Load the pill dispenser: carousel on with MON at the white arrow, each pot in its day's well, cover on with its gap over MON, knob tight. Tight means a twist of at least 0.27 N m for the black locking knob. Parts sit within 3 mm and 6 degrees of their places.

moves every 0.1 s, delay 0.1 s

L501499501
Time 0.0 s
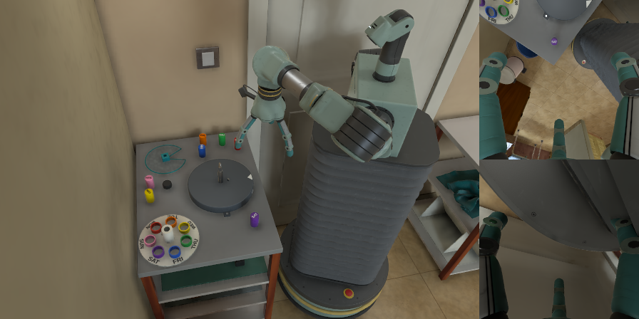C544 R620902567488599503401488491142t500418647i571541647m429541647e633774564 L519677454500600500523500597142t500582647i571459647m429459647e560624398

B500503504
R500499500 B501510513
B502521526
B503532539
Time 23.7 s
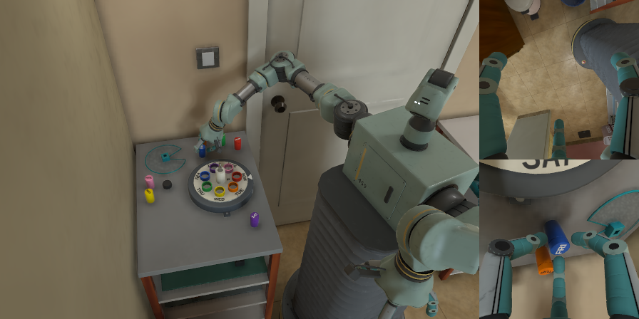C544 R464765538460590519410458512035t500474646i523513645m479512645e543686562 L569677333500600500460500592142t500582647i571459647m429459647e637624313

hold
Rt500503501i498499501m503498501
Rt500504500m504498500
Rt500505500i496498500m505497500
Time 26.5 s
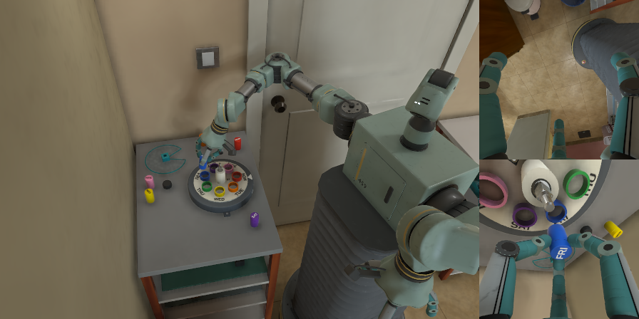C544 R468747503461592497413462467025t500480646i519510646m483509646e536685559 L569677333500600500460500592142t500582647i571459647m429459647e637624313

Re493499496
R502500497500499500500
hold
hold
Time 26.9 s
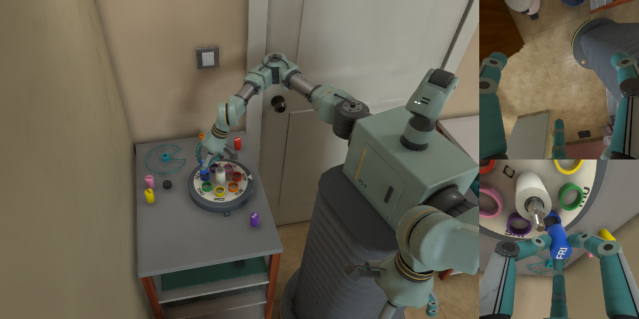C544 R468749499462592495415462464025t500480646i519510646m483509646e534685557 L569677333500600500460500592142t500582647i571459647m429459647e637624313

hold
R501500500501500498500
R501502499502500495500
R500503499503500491500
R499505499503500489500
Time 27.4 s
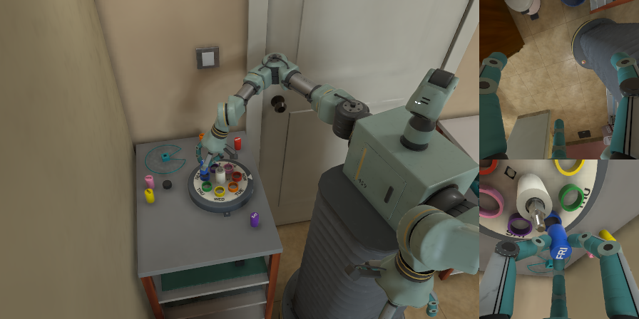C544 R469749499463593496414464464025t500480646i519510646m483509646e534685557 L569677333500600500460500592142t500582647i571459647m429459647e637624313

R500508500503500491500
R501512500502500494500
R502515500
R501515500
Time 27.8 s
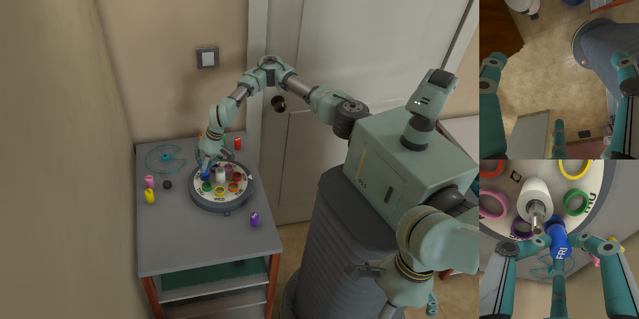C544 R469752499473596498411474463025t500480646i519510646m483509646e529685554 L569677333500600500460500592142t500582647i571459647m429459647e637624313

R501511500
hold
R501501500500500500500
hold
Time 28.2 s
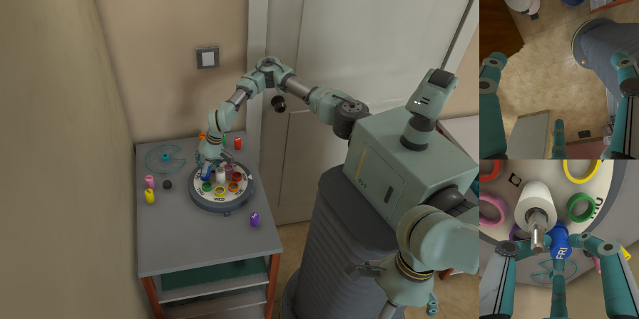C544 R469756499474597499411475463025t500480646i519510646m483509646e529686553 L569677333500600500460500592142t500582647i571459647m429459647e637624313

hold
Rt500508496i489494495m511496495
Rt500503499i496498499m504499499
Rt500499500i501500500m499500500
Rt500498500i501501500m498501500
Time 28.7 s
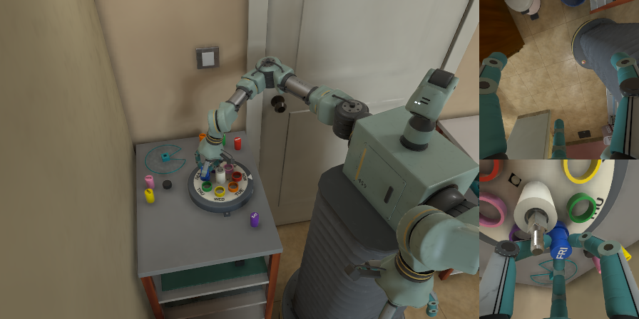C544 R469757499474597499411476463026t500479646i519511646m483510646e529686553 L569677333500600500460500592142t500582647i571459647m429459647e637624313

Rt500497500i502501500m497501500
Rt500496500i503502500m497502500
hold
Rt500497500m497502500
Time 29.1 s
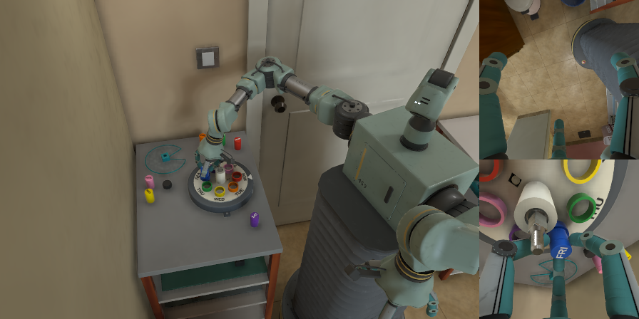C544 R469757499474597499411476463032t500476646i522512646m480511646e529686553 L569677333500600500460500592142t500582647i571459647m429459647e637624313

Rm497502500
hold
R501498500t500495500i504502500m495503500
R501492500i504503500
R501482500
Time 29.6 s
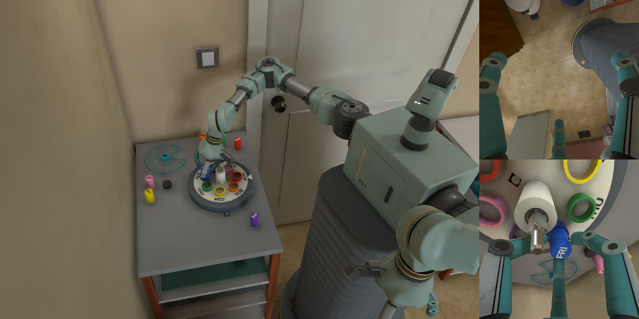C544 R469756499474597499411476463040t500472646i524514646m476514646e529686553 L569677333500600500460500592142t500582647i571459647m429459647e637624313

R502467499498497498500
R504454498496494496500
R508448493493490495500
R514448487492488494500
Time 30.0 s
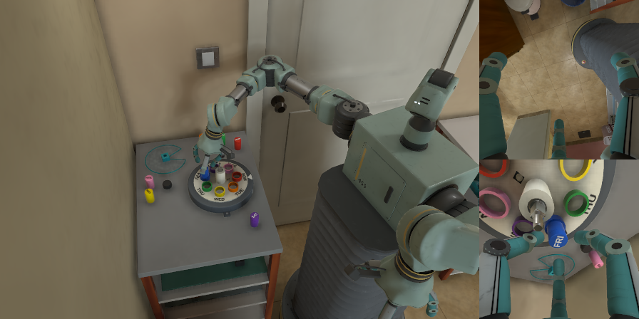C544 R469749499476597497411476461047t500468646i528516646m472515646e530685554 L569677333500600500460500592142t500582647i571459647m429459647e637624313

R522458478491488494500
R529471471491488495500
R537487463490487495500
R542501458489486495500
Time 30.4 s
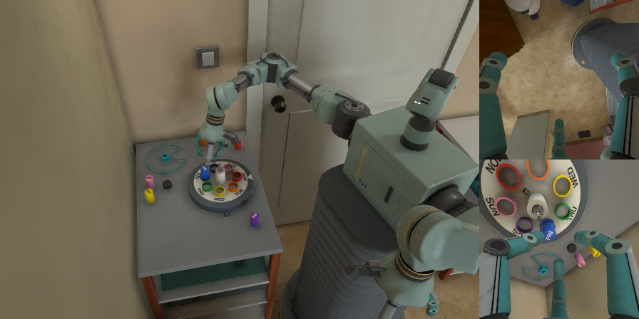C544 R474735493483597485415477452048t500468646i528516646m472515646e531682555 L569677333500600500460500592142t500582647i571459647m429459647e637624313

R546512455488486495500
R547518454487486495500
R548520453487486495500e496505497
R547521453486485496500e494505497
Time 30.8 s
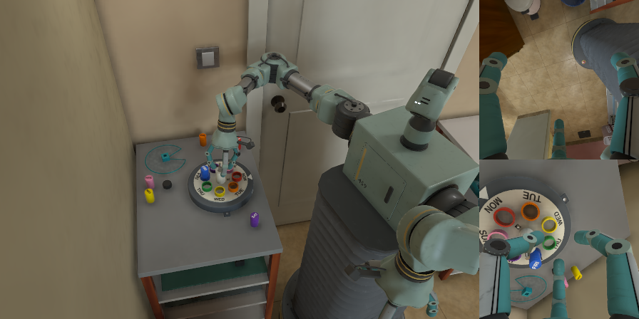C544 R488737479491595471422475443048t500468646i528516646m472515646e531683555 L569677333500600500460500592142t500582647i571459647m429459647e637624313

R547522453486485496500e492506494
R546523454485485497500
R544525457486486498500
R540526462487488498500
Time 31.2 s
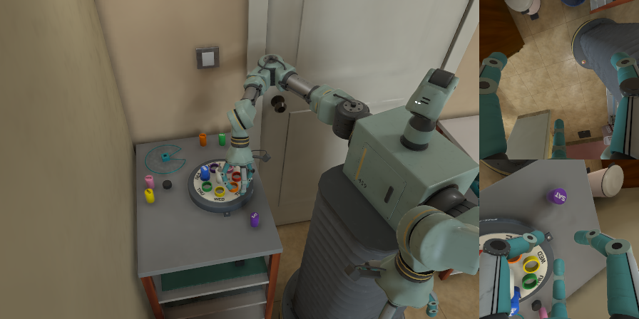C544 R502744464500590457430469435048t500468646i528516646m472515646e529685554 L569677333500600500460500592142t500582647i571459647m429459647e637624313

R531525472490492499500
R521521481494495499500
R511514490
hold
